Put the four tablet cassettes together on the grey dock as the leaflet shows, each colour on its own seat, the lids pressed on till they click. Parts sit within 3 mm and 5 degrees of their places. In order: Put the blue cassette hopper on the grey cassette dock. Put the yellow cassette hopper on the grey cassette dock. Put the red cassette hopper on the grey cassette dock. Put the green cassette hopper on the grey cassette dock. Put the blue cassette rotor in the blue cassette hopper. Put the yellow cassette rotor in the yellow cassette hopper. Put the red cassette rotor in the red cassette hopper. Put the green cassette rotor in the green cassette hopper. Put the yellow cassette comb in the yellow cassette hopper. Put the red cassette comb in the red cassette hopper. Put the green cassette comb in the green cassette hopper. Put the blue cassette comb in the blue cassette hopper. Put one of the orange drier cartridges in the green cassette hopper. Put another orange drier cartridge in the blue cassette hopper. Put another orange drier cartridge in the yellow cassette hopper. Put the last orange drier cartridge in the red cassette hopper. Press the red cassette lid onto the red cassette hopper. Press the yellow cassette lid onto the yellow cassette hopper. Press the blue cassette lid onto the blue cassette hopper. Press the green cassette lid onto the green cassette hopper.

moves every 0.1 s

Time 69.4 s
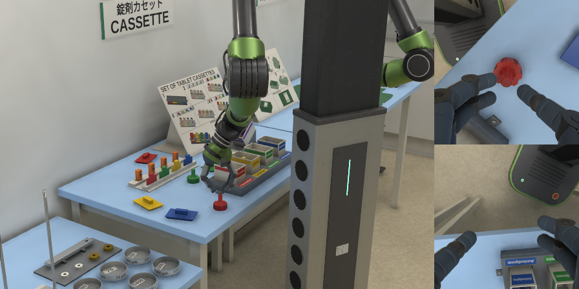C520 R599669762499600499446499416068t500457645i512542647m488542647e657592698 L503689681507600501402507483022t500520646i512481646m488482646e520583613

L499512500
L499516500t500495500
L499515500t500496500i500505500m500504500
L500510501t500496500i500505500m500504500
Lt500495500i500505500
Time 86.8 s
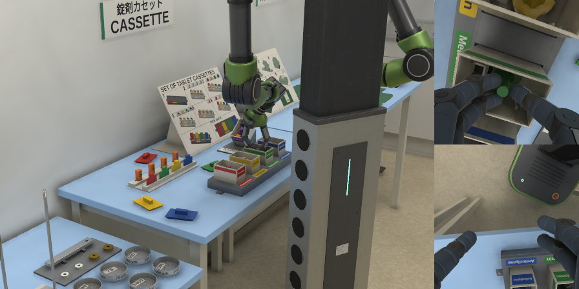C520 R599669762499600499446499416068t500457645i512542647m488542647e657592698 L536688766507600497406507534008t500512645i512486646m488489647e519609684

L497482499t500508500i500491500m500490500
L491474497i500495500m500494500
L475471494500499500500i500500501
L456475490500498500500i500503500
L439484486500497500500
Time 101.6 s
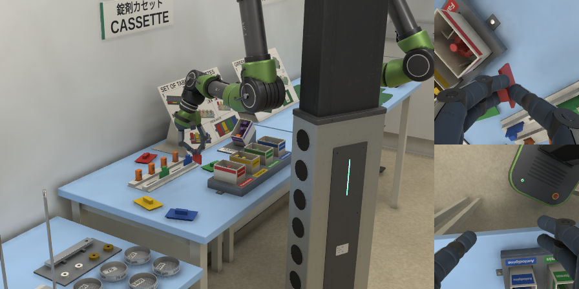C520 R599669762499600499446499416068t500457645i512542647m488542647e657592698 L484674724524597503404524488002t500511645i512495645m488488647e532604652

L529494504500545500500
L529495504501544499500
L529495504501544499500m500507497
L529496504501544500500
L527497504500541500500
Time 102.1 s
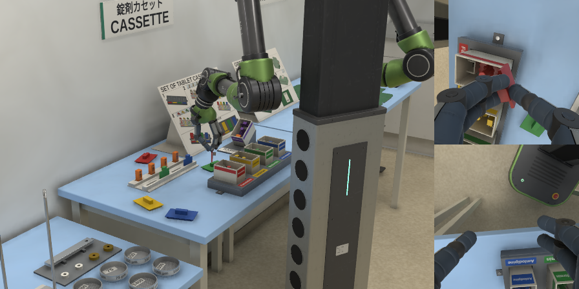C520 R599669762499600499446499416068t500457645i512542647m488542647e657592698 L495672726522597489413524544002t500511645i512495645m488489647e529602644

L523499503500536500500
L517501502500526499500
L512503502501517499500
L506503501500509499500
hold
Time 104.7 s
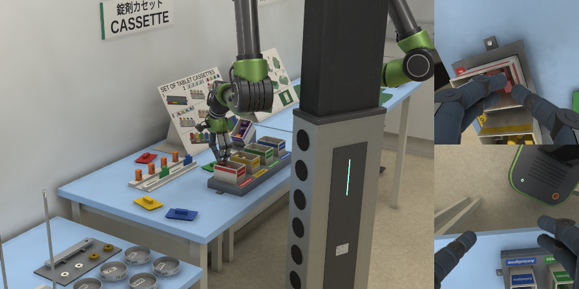C520 R599669762499600499446499416068t500457645i512542647m488542647e657592698 L503682727512597480447523582008t500514645i512492645m488486647e525602643

L492491501501495500500t500511500i500485501m500491500
L484489502501490501500
L471492504502484502500t500505500
L460495506503478502500
L451500508503475503500
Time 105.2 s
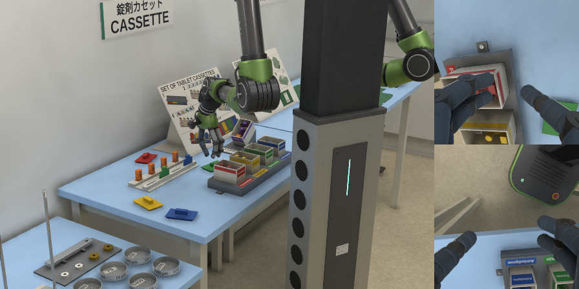C520 R599669762499600499446499416068t500457645i512542647m488542647e657592698 L493678729514598485431520570030t500524645i512477646m488477647e529603645

L447504509503473503500i500499500
L444508508503474504500
L442510508503475505500
L442512508502477505500
L443513509502478505500
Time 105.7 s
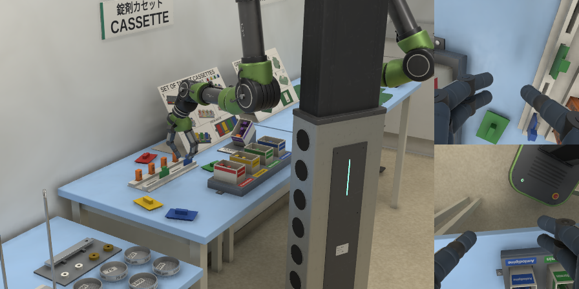C520 R599669762499600499446499416068t500457645i512542647m488542647e657592698 L469682732513599494410514541031t500524645i512477647m488477647e530606660

L448514508502481505500
L456514507501485505500
L468512505501490504500
L480510503500493502500
L490506501
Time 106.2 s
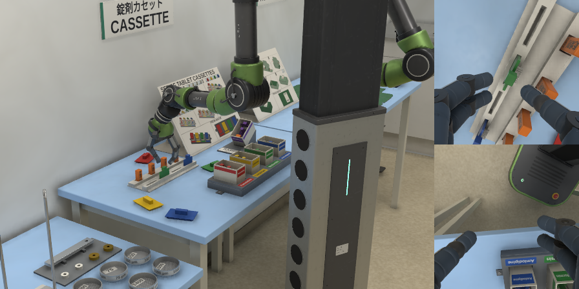C520 R599669762499600499446499416068t500457645i512542647m488542647e657592698 L454688735509600498403509523031t500524645i512477647m488477647e523609671

L496503500500499501500
hold
hold
hold
hold
L501505500t500495500i500505500m500506499
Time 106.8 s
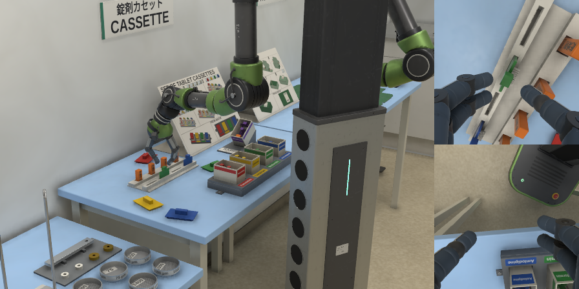C520 R599669762499600499446499416068t500457645i512542647m488542647e657592698 L453688735508600498403508523031t500524645i512477647m488477647e522609671

L501511499
L501515499t500495500i500505500m500506500
L500515499t500495500i500505500m500505500
L500510499t500495500i500505500m500505500
Lt500495500i500505500m500505500
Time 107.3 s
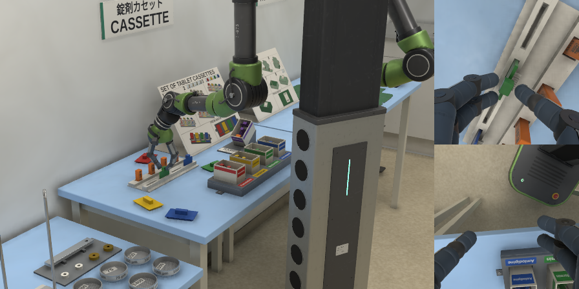C520 R599669762499600499446499416068t500457645i512542647m488542647e657592698 L453693735508600498403509523017t500518645i512483647m488484647e522609672

Lt500495500i500505500m500505500
Lt500495500i500505500m500505500
L500497500t500495500i500505500m500505500
L500493500500499500500t500499500i500501500m500505500
L501486500t500501500m500505500
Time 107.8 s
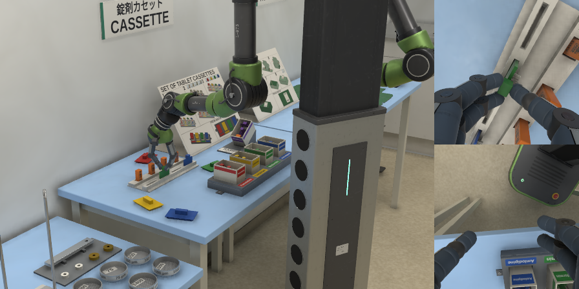C520 R599669762499600499446499416068t500457645i512542647m488542647e657592698 L453693735508600498403508523005t500512646i512488647m488491647e522609672

L503480501501496500500t500497499i500503499m500501499
L510477504502489501500t500492497i500506498m500502498
L518478506503480502500t500493498i500505499m500500499
L526480509505471503500t500495498i500505498
L531482511507465503500m500501500
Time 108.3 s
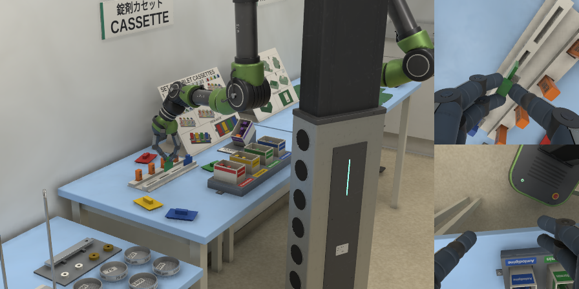C520 R599669762499600499446499416068t500457645i512542647m488542647e657592698 L458684737506600503400506504003t500510645i512488647m488492646e524608668

L533485513508462502500
L534487514509461501500m500502499
L534489513510461500500i500507498
L534489513510461498500t500495498m500503499
L534490513511461496500m500502499
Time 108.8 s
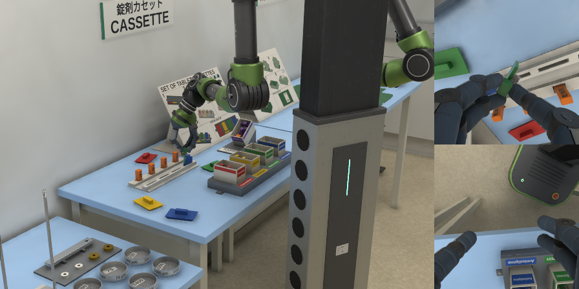C520 R599669762499600499446499416068t500457645i512542647m488542647e657592698 L471679742499599516411506456003t500510645i512488647m488493646e523608664

L534490514512461495500i500507497
L535492513512461493500
L535492513512461492500
L534493513513462490500
L534493513513463488500
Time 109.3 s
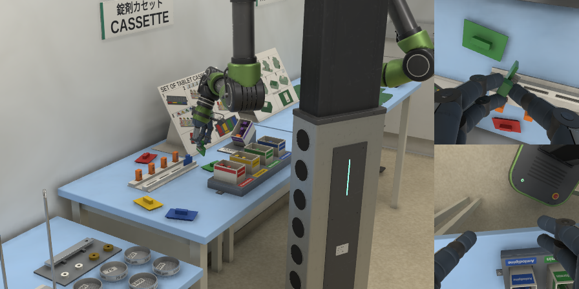C520 R599669762499600499446499416068t500457645i512542647m488542647e657592698 L486675748493595531450523417002t500510645i512488647m488493646e520608663

L534493513513463486500
L534493514512463485500
L534494514510464484500
L533494514508464482500
L533494514505464481500
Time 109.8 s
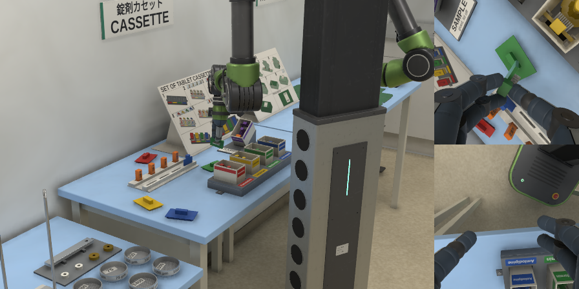C520 R599669762499600499446499416068t500457645i512542647m488542647e657592698 L501672755491590543510544411002t500510645i512488647m488493646e519608662

L533495515502463481500
L534495515497463481500m500501500
L534496516493464482500
L533496516490464484500
L533497516487463486500
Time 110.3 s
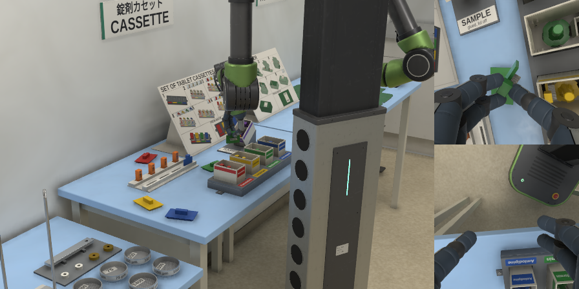C520 R599669762499600499446499416068t500457645i512542647m488542647e657592698 L516671761493594534564531430003t500510645i512488647m488493646e518609669

L532497515485463489500
L532499514484464491500
L529500513484467494500
L525502511486471497500
L518504508489479499500
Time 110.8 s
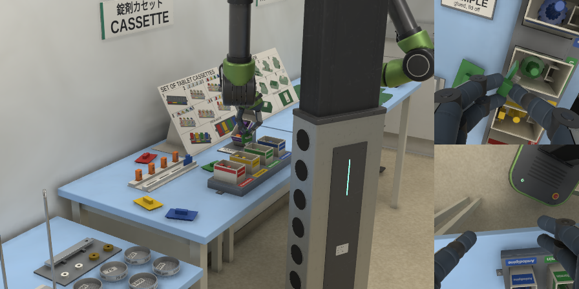C520 R599669762499600499446499416068t500457645i512542647m488542647e657592698 L529671767492599509594510467003t500510645i512488647m488493646e517609682

L512505505493486500500
hold
L502502500499496500500
L500500499
hold
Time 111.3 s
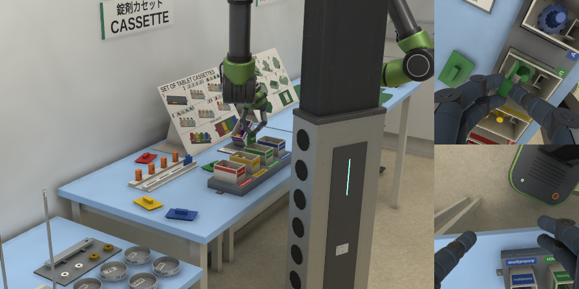C520 R599669762499600499446499416068t500457645i512542647m488542647e657592698 L532672768491600501597509479003t500510645i512488647m488493646e517609685

hold
hold
L500500499502496501500
L500500499503492502500
L500502498503492502500
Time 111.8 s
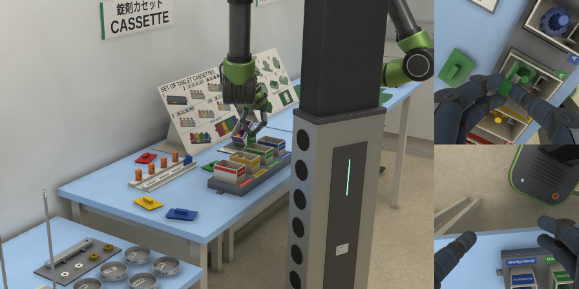C520 R599669762499600499446499416068t500457645i512542647m488542647e657592698 L532672768490600503598510483003t500510645i512488647m488493646e517609684

L500505498
L500509499
L500513499
L500516500
L500519500
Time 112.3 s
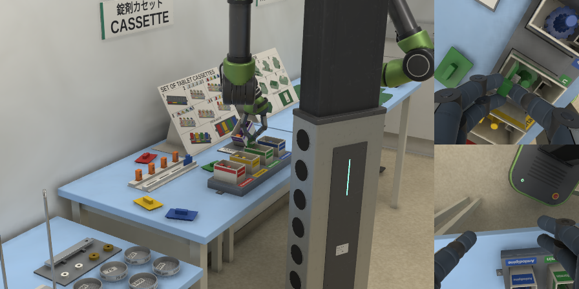C520 R599669762499600499446499416068t500457645i512542647m488542647e657592698 L532676768489599503599511487003t500510645i512488647m488493646e517609683

L500519500
L500517499
L500511499
hold
hold
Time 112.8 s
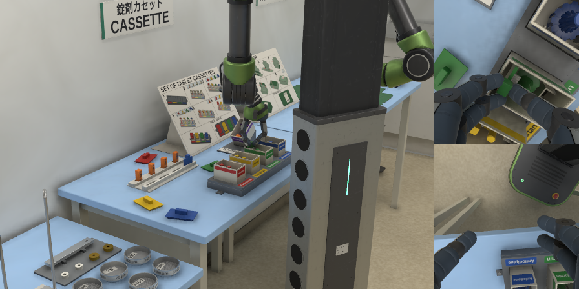C520 R599669762499600499446499416068t500457645i512542647m488542647e657592698 L532683768489599504599511487003t500510645i512488647m488493646e517609684

hold
Lt500496499i500506498m500501500
L500499499t500499499i500502499m500501500
Lt500501500i500499500m500499500
L500498499t500502500i500498500m500497500
L500497499t500503500i500497500m500496500
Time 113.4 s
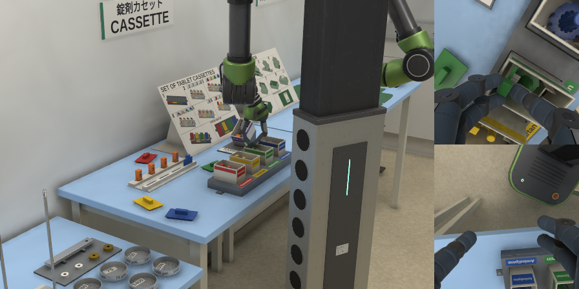C520 R599669762499600499446499416068t500457645i512542647m488542647e657592698 L532682768489599504599511487005t500512646i512487647m488492646e517609684

L498494499t500504500i500496500m500495500
L487490498500501500500t500511500i500489500m500487500
L473488497500502500500t500511500i500491499m500487500
L453491496500503499500t500508500
L437496494499503499500
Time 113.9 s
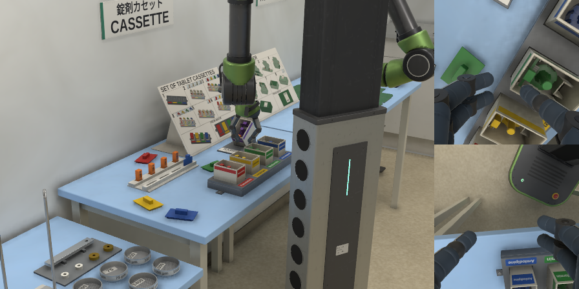C520 R599669762499600499446499416068t500457645i512542647m488542647e657592698 L522679767490599504598510485030t500524646i512477646m488478646e516609683

L426502493499503499500i500499500
L421507492499504500500
L420511492499504500500
L421514492498504500500
L427515493
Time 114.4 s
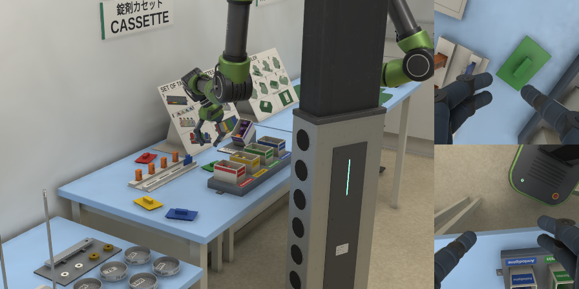C520 R599669762499600499446499416068t500457645i512542647m488542647e657592698 L489683764492600503598508479031t500525646i512476646m488477646e512608688

L436516493499503501500
L454515495
L470512496499502501500
L485508498
L494503499
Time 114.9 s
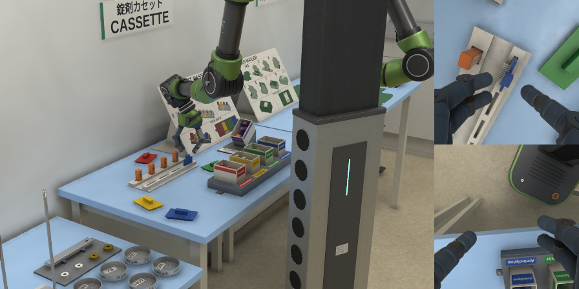C520 R599669762499600499446499416068t500457645i512542647m488542647e657592698 L473688763492600502597508477031t500525646i512476646m488477646e505606696

hold
hold
hold
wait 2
L501499498
hold
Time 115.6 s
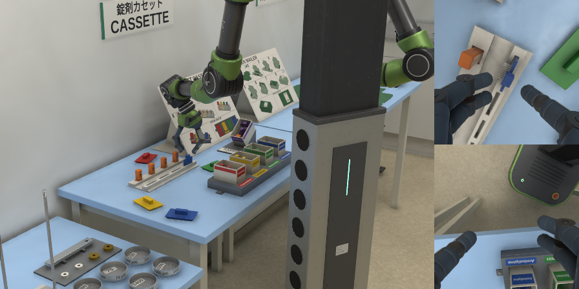C520 R599669762499600499446499416068t500457645i512542647m488542647e657592698 L473688763491600502597509477031t500525646i512476646m488477646e505606696

hold
hold
L500506500t500495500i500504500m500503500
L501512500m500504500
L501516500t500495500i500504500
L500515500t500495500i500504500m500504500
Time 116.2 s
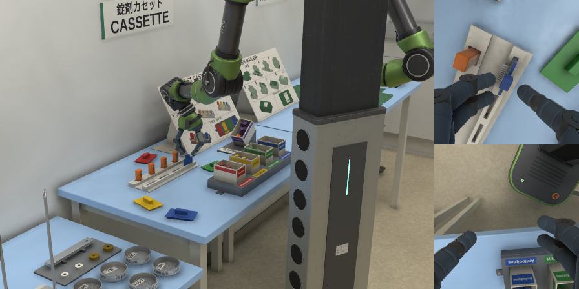C520 R599669762499600499446499416068t500457645i512542647m488542647e657592698 L473691763491600502597509477023t500520646i512480646m488480646e504606697

L500510500t500495500i500504500m500504500
Lt500495500i500504500m500504500
Lt500495500i500505500m500504500
Lt500495500i500504500m500504500
L501497499t500495500i500505500m500504500
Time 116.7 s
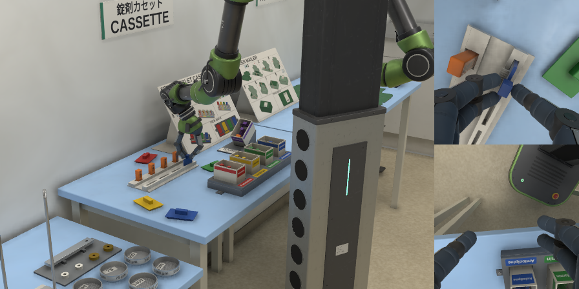C520 R599669762499600499446499416068t500457645i512542647m488542647e657592698 L473694763491600502597509477010t500513646i512486646m488485646e504606698

L501493499t500495500i500505500m500504500
L501486499501501500500t500499500i500501500m500504500
L503480500502503501500i500500499m500504500
L509478502505511502500i500500499m500504500
L517478504507521504500m500505500
